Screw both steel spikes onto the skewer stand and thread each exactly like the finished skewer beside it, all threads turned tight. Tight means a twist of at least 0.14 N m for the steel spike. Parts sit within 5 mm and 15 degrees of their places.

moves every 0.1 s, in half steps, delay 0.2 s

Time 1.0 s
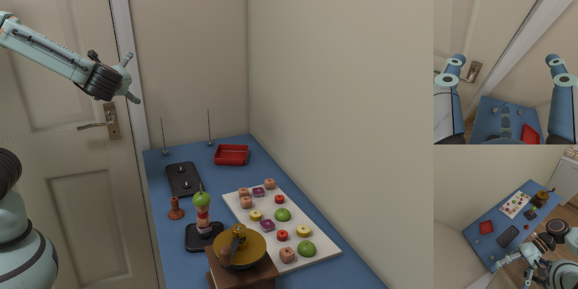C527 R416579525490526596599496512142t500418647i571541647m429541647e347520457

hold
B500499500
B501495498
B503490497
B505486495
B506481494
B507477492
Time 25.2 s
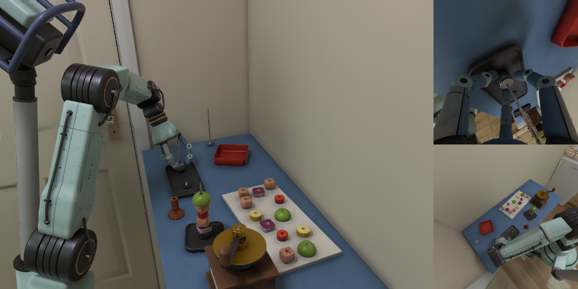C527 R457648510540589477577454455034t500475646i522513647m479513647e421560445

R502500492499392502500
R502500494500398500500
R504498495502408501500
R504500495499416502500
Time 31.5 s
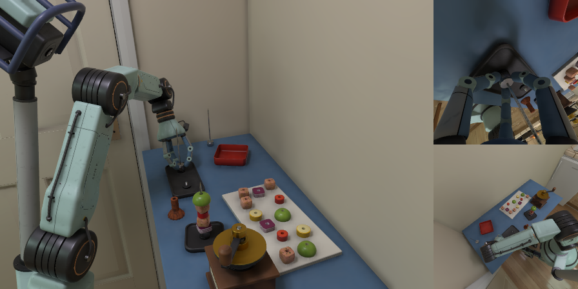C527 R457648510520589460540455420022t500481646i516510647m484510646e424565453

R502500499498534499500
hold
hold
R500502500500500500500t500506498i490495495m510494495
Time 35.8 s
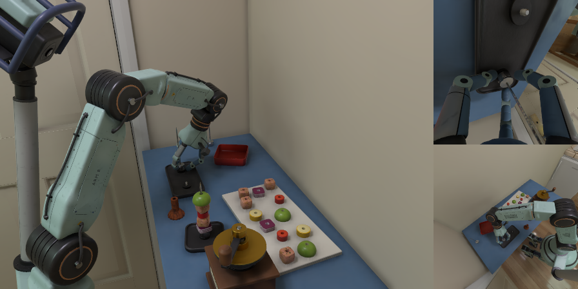C527 R458648510455589497411455495035t500474647i522513646m478513647e435565444

R496502505500438500500
Rt500507499i496498500m505497500
R501502498500496500500t500502499i495497499m505497499
Ri495497499m501499499
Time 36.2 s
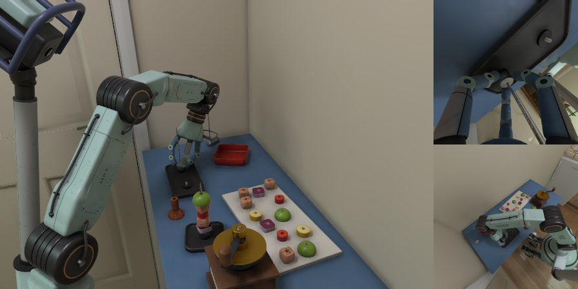C527 R458648510464589472429455446027t500479647i519511647m482511647e437571455

Rt500502499i499499499m502499499
Rt500506498i495497497m507496497
Rt500510496i491495495m511494495
hold
Rt500508497
Rt500509497i490494496m511493495
R501500498500508500500t500510496i488493494m512493494
R501500496500542500500t500511495i487493493m514492493
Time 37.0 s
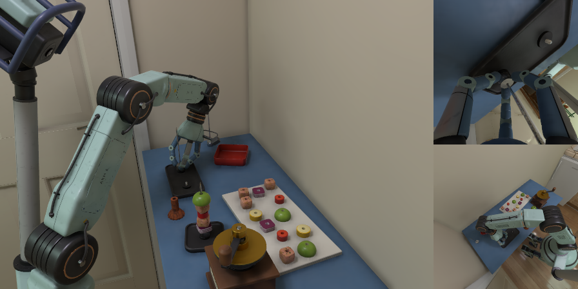C527 R458648510464589472429455446023t500481646i517510646m483510647e437571455

R502500494500580500500
R502500492500598500500m513492493
R500500492499602502500t500510496
R498500491499602502500
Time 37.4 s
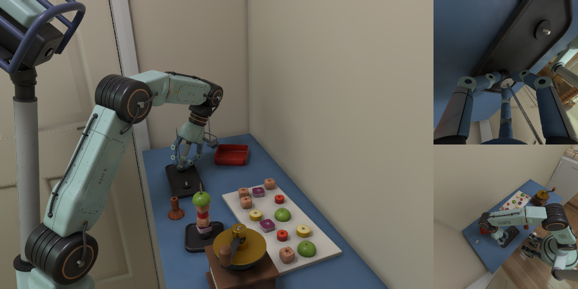C527 R458648510458589485416455470022t500482646i517509646m484510646e437569450

R496498493500604500500
R495500495500602500500
R495500495500602500500
R493500496500602500500
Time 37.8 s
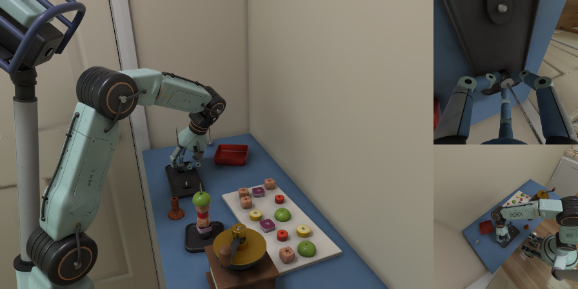C527 R458648509459589518418455536022t500481646i517509646m484510646e431560436

R492500498500600500500t500509496i487494494m511493494
R492500498500598500500t500508497i488495495m510494495
R492500500500590500500t500509496i487494494m512493494
R494500500502582501500t500510496i486494493
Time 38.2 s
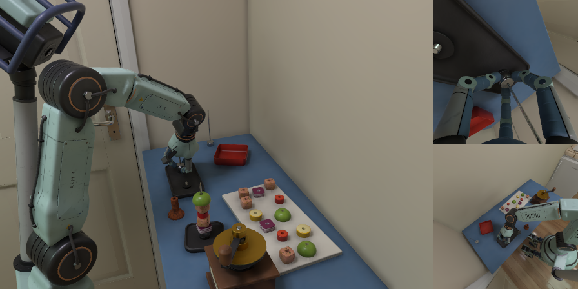C527 R458648509483590541466455583022t500481646i517509646m484510646e419553423

R496500501502572501500m513492493
R495500503500568500500t500509497i486494494m512492494
R495500503500566500500t500507497i489495495m510494495
R497500503500568500500t500506498m509494496
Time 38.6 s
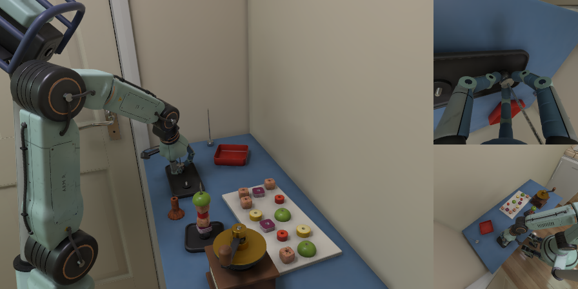C527 R457648508510589544520455587022t500482646i517510646m484510646e413551414

R499500504502568501500t500507497m510494495
R498500506502574501500t500508497i487494494m512493494
R498500506500586500500t500510496i485493493m513492493
R498502508501596498500
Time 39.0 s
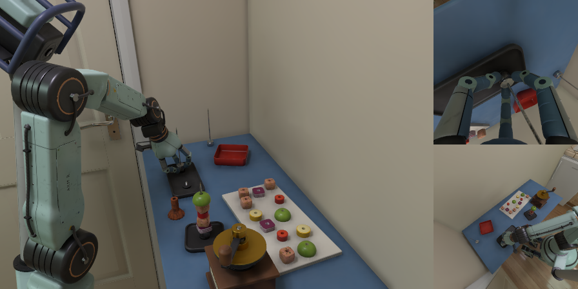C527 R457648509530589533559455568022t500482646i517510646m484510647e415552414

R500502508501602498500
R502500509501602498500
R502502507501604498500
R504502507501604498500
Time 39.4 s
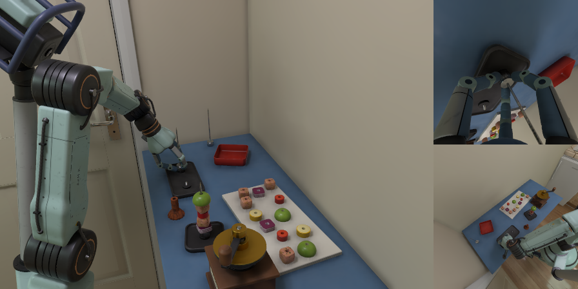C527 R456648509544589507588455516022t500482646i517510646m484509647e418554427

R507502506500604500500
R507502504500602500500
R507502504501604498500m514494493
R508502502499604498500
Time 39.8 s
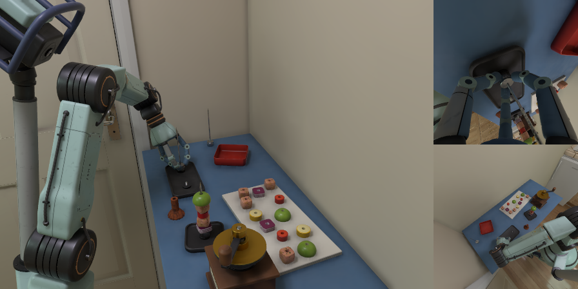C527 R457648510537589474574455451022t500482646i517510646m484509647e421560446

R508502500498602499500
R509502498500584500500
R505502497500544500500
hold
